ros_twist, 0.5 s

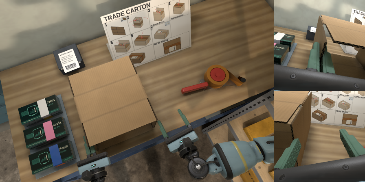R 436 -176 168, 97 7 -22, 14 -94 32, 80. L 466 154 157, 100 2 1, 2 -100 0, 3. Base. Camera 308 -2 967, 33 -10 -94, -32 -95 -1

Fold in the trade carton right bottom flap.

right_twist: {linear: {x: -0.006, y: 0.087, z: -0.015}, angular: {x: 0.60, y: -0.35, z: 0.02}}
right_gripper: {position: 0.080}
left_twist: {linear: {x: 0.000, y: 0.000, z: 0.000}, angular: {x: 0.00, y: 0.00, z: 0.00}}
left_gripper: {position: 0.001}
cmd_vel: {linear: {x: 0.000, y: 0.000}, angular: {z: 0.000}}
